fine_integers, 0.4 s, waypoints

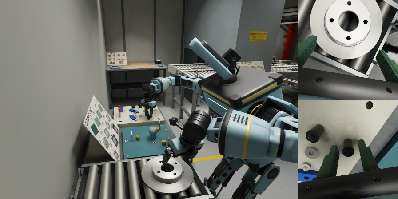R 429 -443 32, 0 0 -100, -60 80 0, 36. L 461 251 169, 9 -45 -89, -98 -20 0, 110. Base. Camera 692 805 622, -20 -92 -34, -98 21 -1
42856,-44333,3188,9998,-29752,17,3594,46088,25098,16884,21655,-17676,5170,11000,0,0,0

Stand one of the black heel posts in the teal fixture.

42849,-44328,2379,10151,-29693,91,3594,46036,25101,16887,21579,-17789,5208,11000,-41,11,-3
